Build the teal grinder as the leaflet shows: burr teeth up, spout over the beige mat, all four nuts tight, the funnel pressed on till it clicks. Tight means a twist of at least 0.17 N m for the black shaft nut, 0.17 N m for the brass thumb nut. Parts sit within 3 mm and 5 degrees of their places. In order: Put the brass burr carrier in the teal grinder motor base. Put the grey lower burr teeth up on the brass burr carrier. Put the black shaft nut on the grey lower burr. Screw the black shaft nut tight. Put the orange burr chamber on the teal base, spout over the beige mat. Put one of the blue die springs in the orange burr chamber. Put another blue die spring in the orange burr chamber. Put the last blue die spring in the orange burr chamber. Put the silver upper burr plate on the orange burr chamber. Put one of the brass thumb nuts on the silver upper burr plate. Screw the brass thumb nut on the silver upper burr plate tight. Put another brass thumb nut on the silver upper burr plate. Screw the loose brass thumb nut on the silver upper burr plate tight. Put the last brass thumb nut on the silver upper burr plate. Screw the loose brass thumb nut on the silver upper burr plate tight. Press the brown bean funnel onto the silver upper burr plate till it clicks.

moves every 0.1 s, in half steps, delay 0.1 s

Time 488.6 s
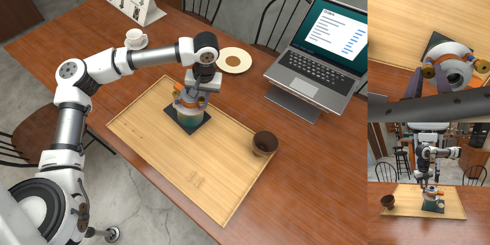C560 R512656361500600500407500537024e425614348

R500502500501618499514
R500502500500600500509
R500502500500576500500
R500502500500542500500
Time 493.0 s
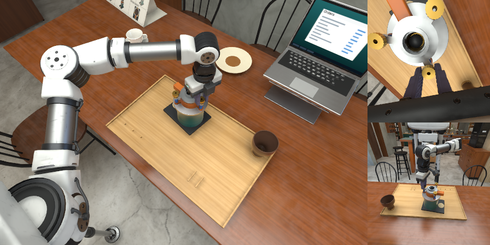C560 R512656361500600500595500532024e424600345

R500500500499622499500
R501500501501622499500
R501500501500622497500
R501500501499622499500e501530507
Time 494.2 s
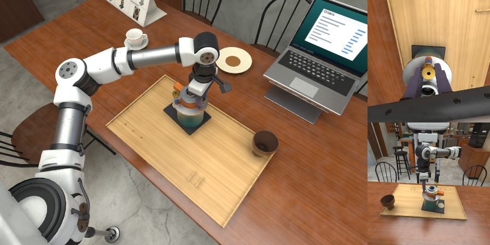C560 R512657361500600500432500426024e424613348

R500500500499624499500e499492499
R500500500500622500500
R500500500501622499500
R500500500500622500500
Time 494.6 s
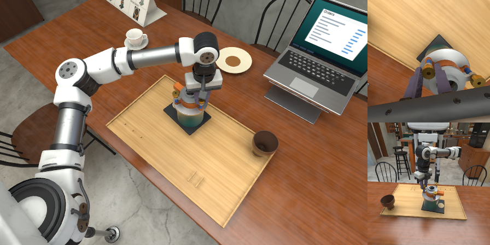C560 R512657361500600500400500506024e424613348

R500500500500622500500
R500500500500622500500
R500500500499618499515
R500500500499600499509
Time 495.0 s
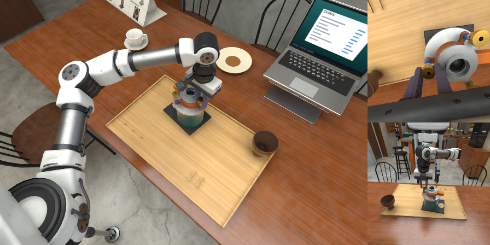C560 R512657361500600500440500580024e425616349

R500500500500576500500
R500500500501544499500
hold
hold
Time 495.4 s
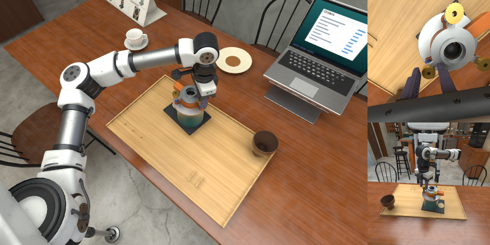C560 R512657361500600500472500596033e425617349

hold
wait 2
R500500500499474501500
R500500500499444501500
R500500500500412500500
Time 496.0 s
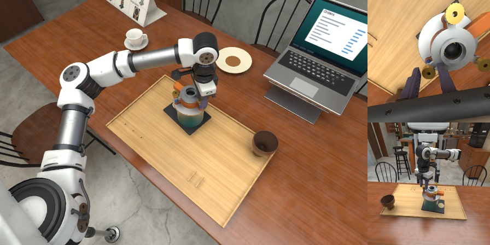C560 R512657361500600500460500592033e425616349

R500500500500390500500
R500500500500380500500
R500500500500380500500
R500500500500380500500
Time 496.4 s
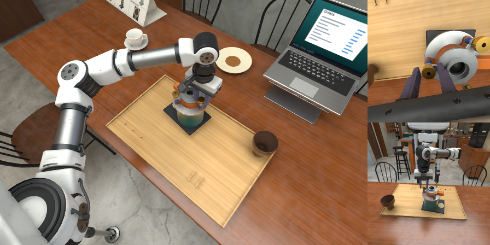C560 R512657361500600500407500538033e424613348

R499498501499378501500
R500498500499378501500
R500500500500378500500
R500500500500378500500
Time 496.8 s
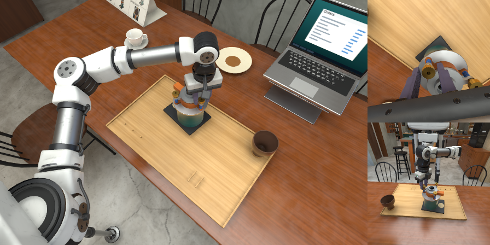C560 R512657361500600500412500453033e424609347

R500500500500378500500
R500500500500378500500
R500500500500380500500
R500500500500380500500e500486497
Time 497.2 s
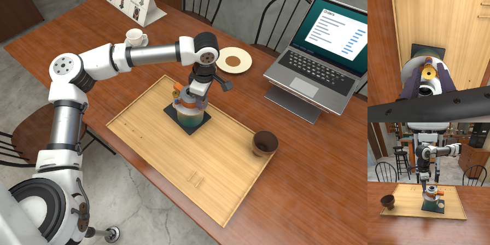C560 R512657361500600500480500402033e423605346

R500500500499378501500
R500500500500378500500
R500500500500378500500
R500500500500378500500
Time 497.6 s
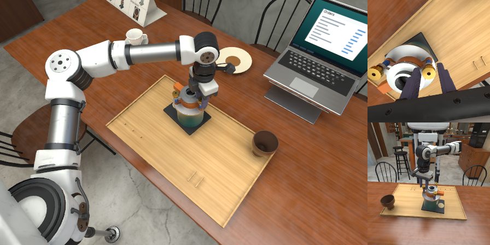C560 R512657361500600500562500421033e423601345

R501500499500380500500
R500500500500380503500
R500498500499378501500e501498499
R500500500500378500500
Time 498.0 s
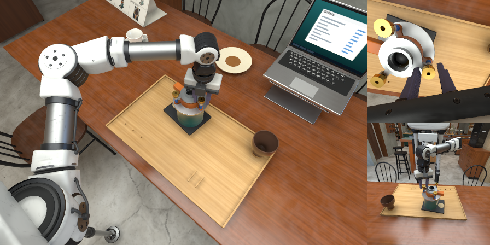C560 R512657361499600500600501497033e424597344

R500502500500382500484e497502500
R500498500501400501500
R500500500500426500500e501496499
R500500500500458500500
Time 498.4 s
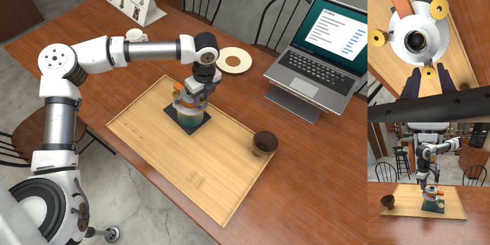C560 R512657361500600500574500568024e424596344

hold
hold
R500500500500500500493
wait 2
R500500500500528500500
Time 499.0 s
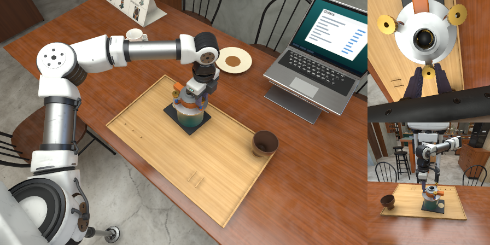C560 R512657361500600500565500576024e424595343

R500500500500558500500
R500500500500588500500
R500500500500608500500
R500500500500618500500
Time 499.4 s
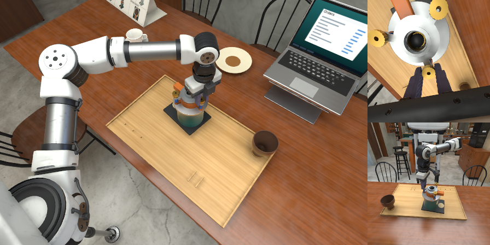C560 R512657361500600500592500539024e424599345

R500500500500620500500
R500500500500622500500
R500500500499622499500
R500500500499622499500
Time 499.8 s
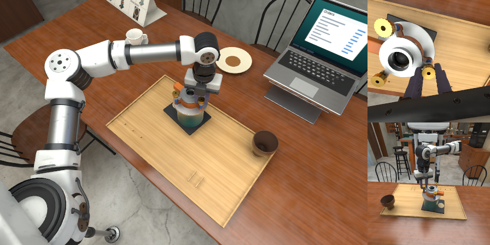C560 R512657361500600500589500454024e424604346

R501500501499622499500
R501500501499622499500
R501500501500620497500
R500500500500620497500
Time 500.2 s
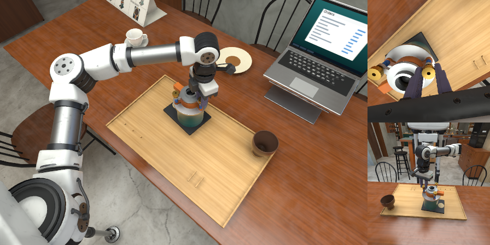C560 R512657361499600500522500402024e424608347

R500500500499622499500
R500500500500622500500
R500500500500622500500
R500500500500622500500
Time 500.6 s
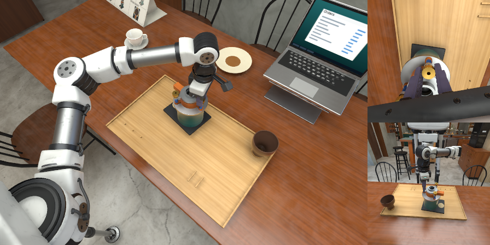C560 R512657361500600500440500420024e424612348

R500500500500490500500
hold
hold
hold
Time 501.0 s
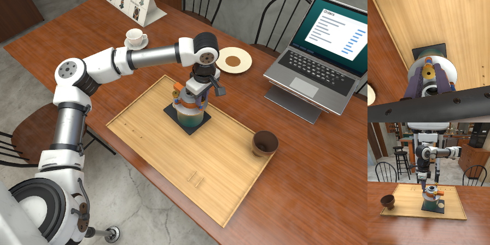C560 R512657361500600500435500424023e424612348

hold
R500500500500514500500
R500500500500528500500
R500500500500536500500
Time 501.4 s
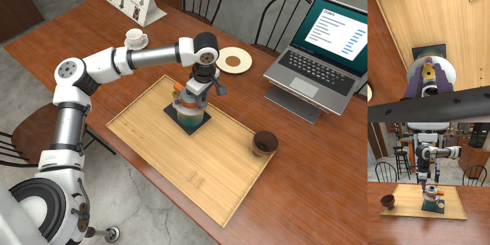C560 R512657361500600500430500428023e424612348

R501500499500536500500
R501500499500536500500
R500500500500534500500
R500500500500524500500
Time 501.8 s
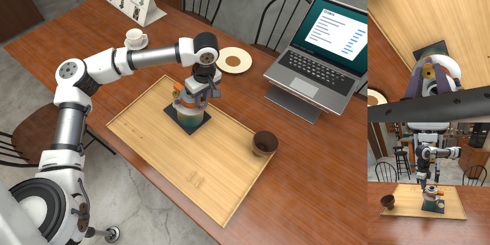C560 R512657361500600500415500448023e424613348

hold
hold
R500500500500510500500
R500500500500518500500
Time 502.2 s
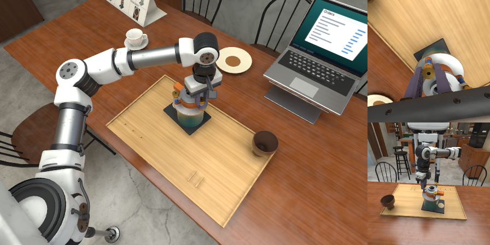C560 R512657361500600500411500454023e424613348

R500500500500522500500
R500500500500522500500
R500500500500516500500
hold
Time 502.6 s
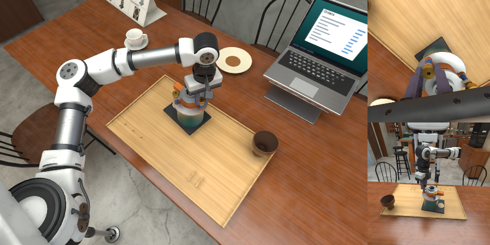C560 R512657361500600500406500467023e424613348

hold
R500500500500502500514
R500500500500502500509
hold
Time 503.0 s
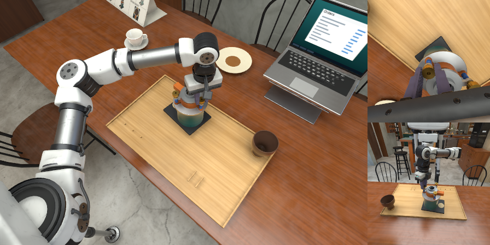C560 R512657361500600500405500468027e424613348

hold
R500500500500500500500
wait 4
R503482500
R507466496500504500500e509466494
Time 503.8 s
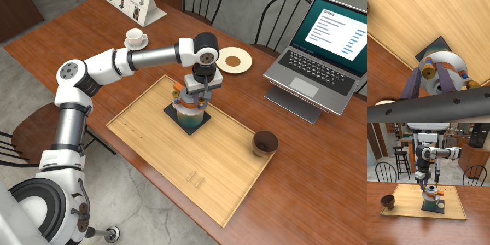C560 R512656361500600500405500468032e425613348

R534466481500518500500e533458493
R564480465500534500500e559472495
R587498454500544500500
R595510452500546500500
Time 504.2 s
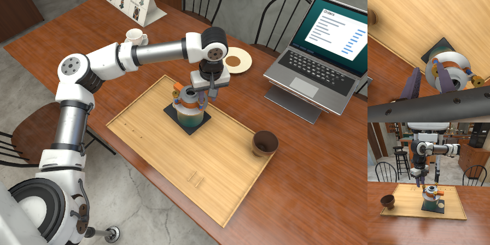C560 R521651356500600500401500484032e435607347

R597522447500554500500
R597530447500562500540
R595536449499562499540
R594538450500560497540
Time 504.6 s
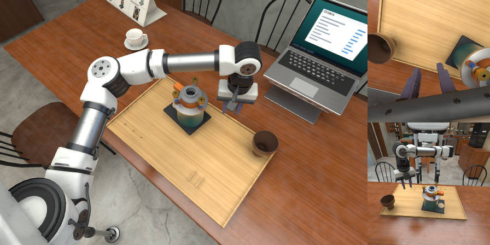C560 R542656346499600500403499525032e455611344

R592540451501560499540
R592540451501562499540
R584542454500558500540
R573542463500550497540
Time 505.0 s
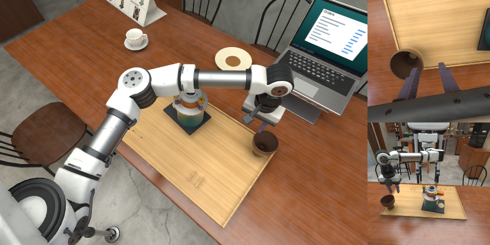C560 R561664336499600500423499564053e474615337

R550538474500532497540
R530532485501516499535
R513518493
hold
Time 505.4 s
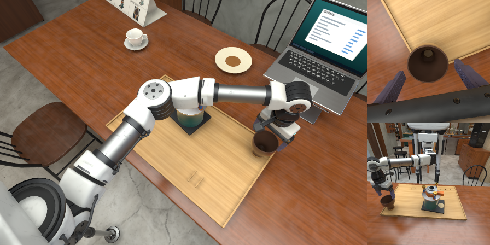C560 R570671331500600500438500578109e481619333

hold
hold
hold
R500512503
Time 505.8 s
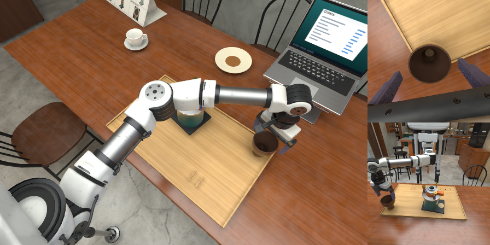C560 R570672331500600501438500578110e480619334

R501526504
R501538504
R500540503
R500538500
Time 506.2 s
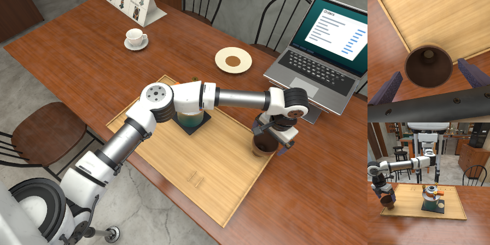C560 R571678331500600501438500578110e480622334

R500532500
R500518500
hold
hold
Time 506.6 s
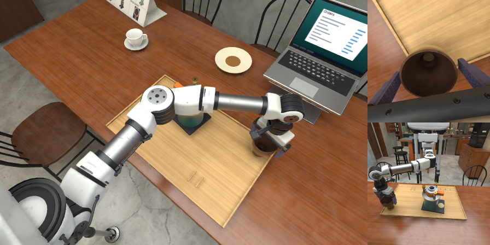C560 R570682331500600501438500578110e480624334

R500500500500500500470
hold
hold
hold
hold
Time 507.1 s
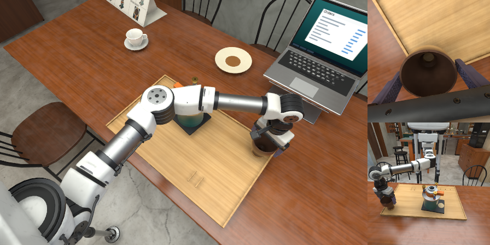C560 R570682331500600500438500578089e480624334

hold
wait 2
R500484500
R496464501
R483444511
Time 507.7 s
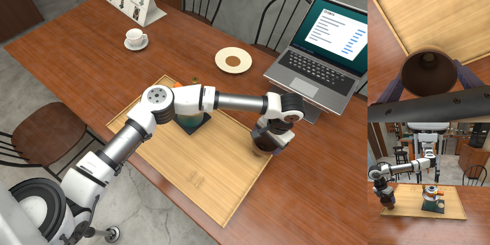C560 R570679332500600501438500578089e480623334

R467432521
R449428531
R436426538499502501500
R432426542
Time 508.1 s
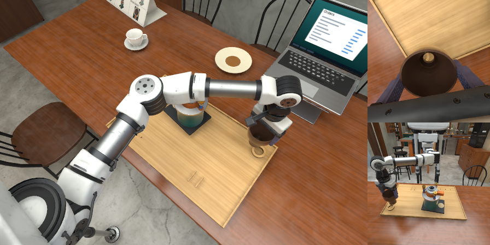C560 R560665337500600500438500578089e471615339

R433426540500502500500
R433428540500502500500
R432428539
R432426542
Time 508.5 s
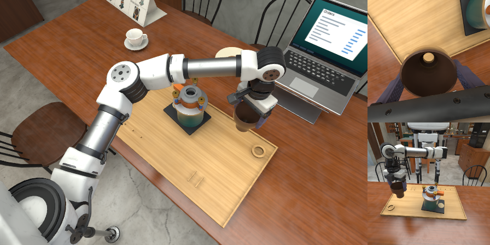C560 R546650346501600500439500579089e458608343

R432426542500502500500
R432428542
R430434543
R425442546500502503500
